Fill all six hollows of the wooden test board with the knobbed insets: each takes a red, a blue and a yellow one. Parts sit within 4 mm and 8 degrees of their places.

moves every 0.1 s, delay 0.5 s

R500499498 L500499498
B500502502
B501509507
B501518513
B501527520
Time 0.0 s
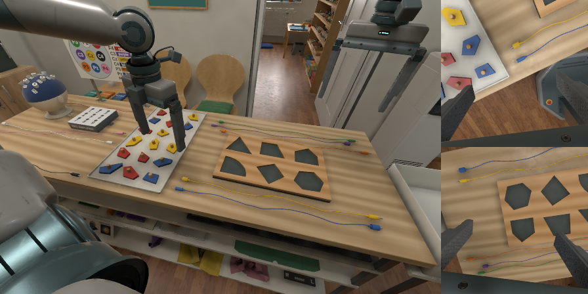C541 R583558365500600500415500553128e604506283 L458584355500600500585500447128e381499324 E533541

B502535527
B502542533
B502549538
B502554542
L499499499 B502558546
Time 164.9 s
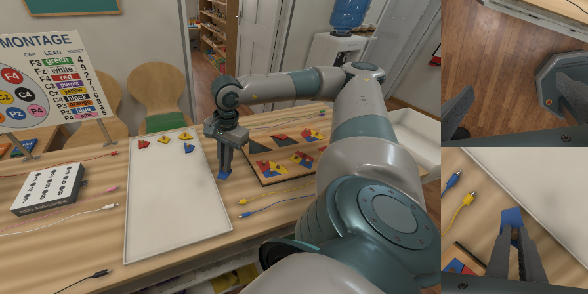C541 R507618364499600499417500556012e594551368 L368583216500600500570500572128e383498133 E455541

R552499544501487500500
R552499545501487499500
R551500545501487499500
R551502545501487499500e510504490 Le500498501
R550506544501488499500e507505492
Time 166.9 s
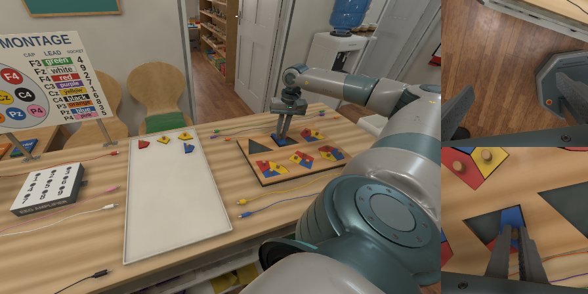C541 R563627415500600500401500511012e617555350 L368583216500600500570500572128e382498134 E455541

hold
R500498499
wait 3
R501500500
R501502500
R501504500
R500504499
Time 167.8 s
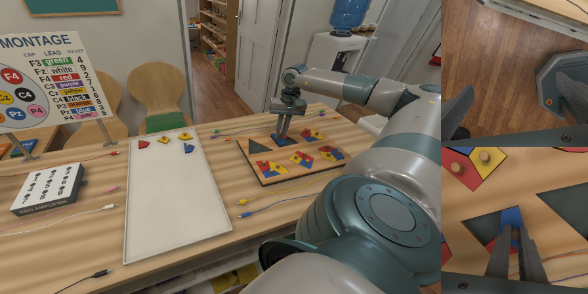C541 R562627415500600500401500511012e617555350 L368583216500600500570500572128e382498134 E455541

R500504499
R500504499
R499504499
R499504500
R499503500
R499502499
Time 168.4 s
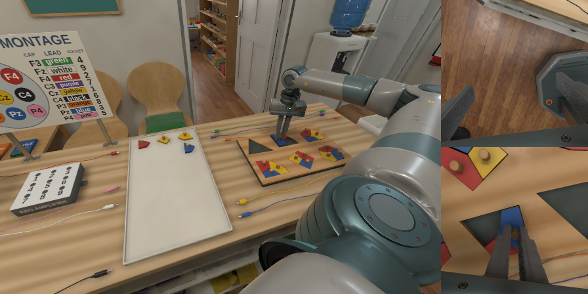C541 R562629415500600500401500511012e617555350 L368583216500600500570500572128e382498134 E455541

hold
hold
R500500499500500500516
R500499499
R500495499
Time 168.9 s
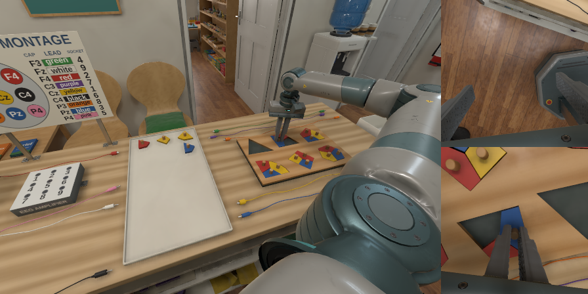C541 R562631415500600500401500512012e616555350 L368583216500600500570500572128e382498134 E455541

R499487499
R492477500500499500500
R482469501500497500500
R464468503500494500500
R448473505500492500500
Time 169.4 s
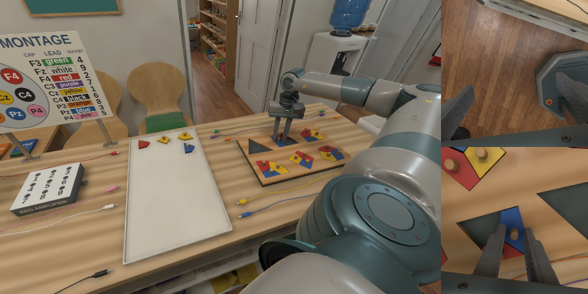C541 R562631415500600500401500512028e616555350 L368583216500600500570500572128e382498134 E455541

R437482506500490500500
R432489507500489500500
R430494506500489500500
R429496506500488500500e449492533
R429497507500488500500e446489532
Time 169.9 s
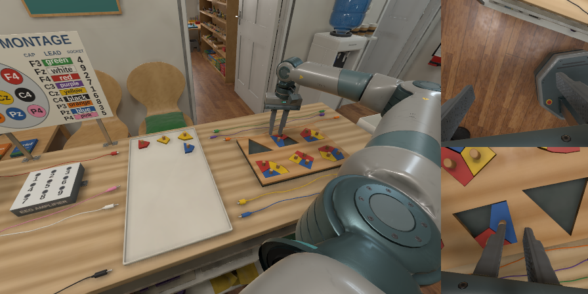C541 R552620416500600500400500506028e611553355 L368583216500600500570500572128e382498134 E455541

R429498507501488501500e445491530
R429499507501489501500e443492527
R429499506501489501500e440494525
R430499507500489500500e438497522
R429498507501488500500e434497520
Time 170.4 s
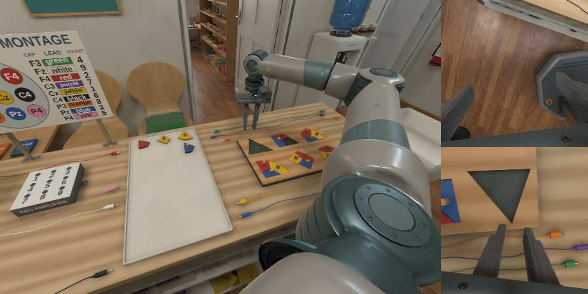C541 R520618420501600499401501488028e591551369 L368583216500600500570500572128e382498133 E455541

R429500507501488500500
R429501507501489501500
R431503507500490501500
R434507506500491501500
R444512505501493500500
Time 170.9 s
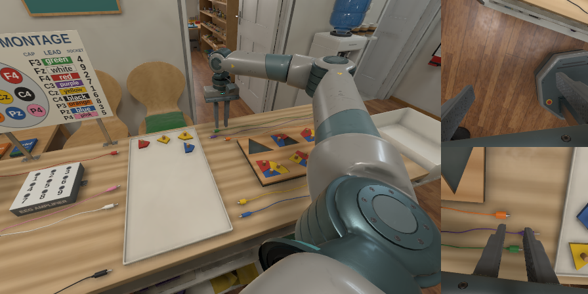C541 R493617422501600499404500473028e566548379 L369583215500600500570500572128e383498133 E455541

R456515504501495500500
R473516503
R486514501
R495508500501499501500
hold
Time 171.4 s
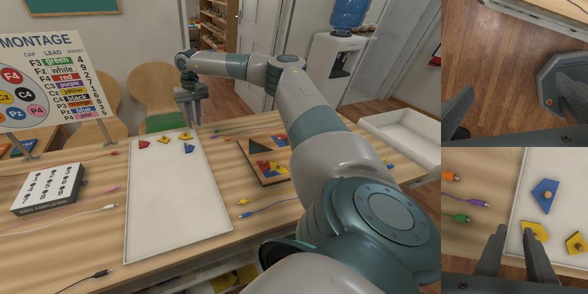C541 R465620425500600499409500460028e539549383 L369583215500600500570500572128e383498133 E455541

hold
hold
hold
hold
R502500500
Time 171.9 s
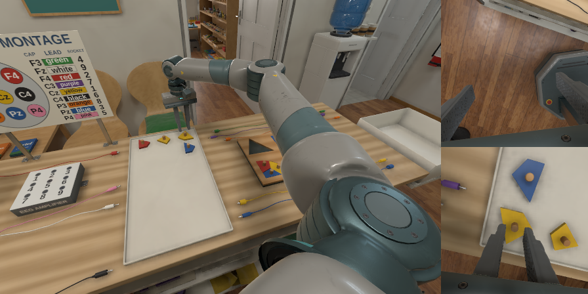C541 R457625426500600500410500457028e531551383 L369583215500600500570500572128e383498133 E455541

hold
hold
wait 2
R501505499
R501512499
R501516499
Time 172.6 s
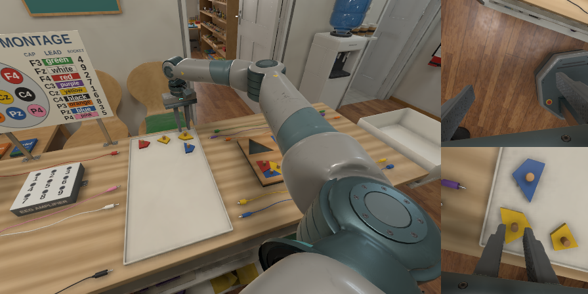C541 R458626426500600500410500457028e531552383 L369583215500600500570500572128e383498133 E455541

R501516499
R501512499
R501508499
hold
R500500499500500500479
hold
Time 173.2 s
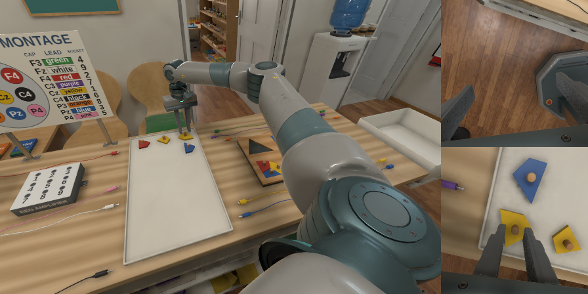C541 R458629426500600500410500457028e531554383 L369583215500600500570500572128e383498133 E455541

hold
hold
hold
R501494500
R502488500
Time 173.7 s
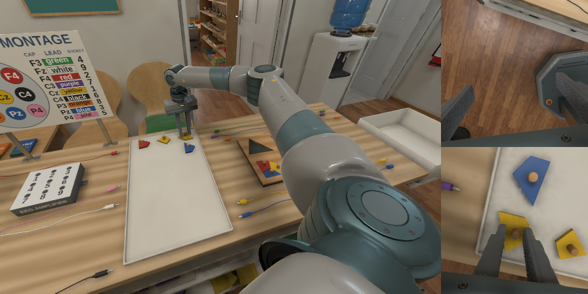C541 R458632426500600500410500457012e531555383 L369583215500600500570500572128e383498133 E455541

R507477499500503501500
R516469497500508500500
R532467496500516500500
R547470494500523500500e546484499
R559478493500529500500e556488497
R564486493499532500500e559493494
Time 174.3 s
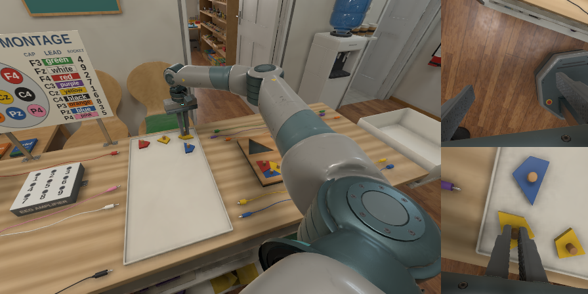C541 R458629426500600500409500458012e532553383 L369583215500600500570500572128e383498133 E455541

R566492492499533500500e560499491
R566496492499533500500e559499488
R567498492499533500500e557501486
R567499492499533500500
R567499492499533500500
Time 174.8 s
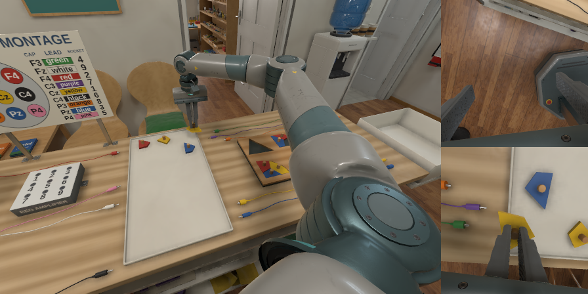C541 R474619424500600501401500484012e552548382 L369583215500600500570500572128e383498133 E455541

R567499492500533500500
R566499492500532500500
R566499492500532500500
R566499492499533500500
R566499492499533499500
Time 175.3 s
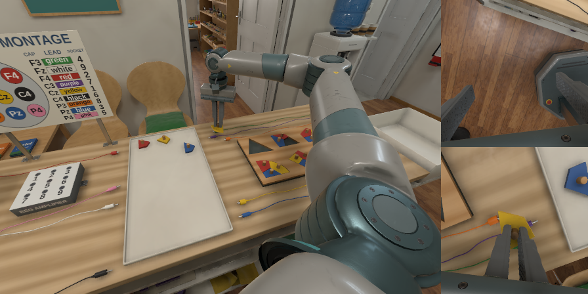C541 R501617422500600500405500532012e577548376 L369583215500600500570500572128e383498133 E455541

R567499492499533499500
R566499492500533499500
R567500492500533500500
R566502491500532500500
R565506492500530500500
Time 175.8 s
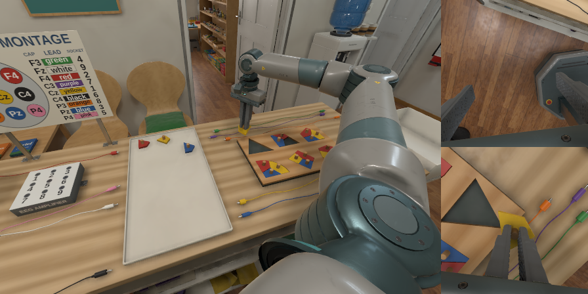C541 R529617419499600500431499572012e598551365 L368583215500600500570500572128e383498133 E455541

R561510492500527500500
R551515494500520499500
R538519495500514499500
R523519497e508504489
R511515498e503506495
